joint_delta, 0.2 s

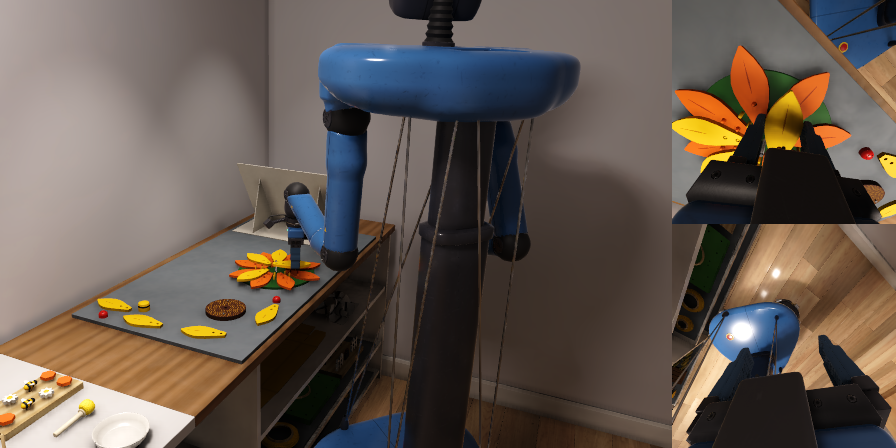R joints 0 -32 128 0 -96 0, 240 -215 768, 0 0 -100, 0 -100 0, 94. L joints 2 -4 116 -1 -111 -111, 398 228 815, 0 1 -100, -95 32 0, 51. Torso joints 657. Base. Camera -1228 828 1527, 86 -39 -32, -40 -91 4

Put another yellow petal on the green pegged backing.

L443499490505511517490 B500500500
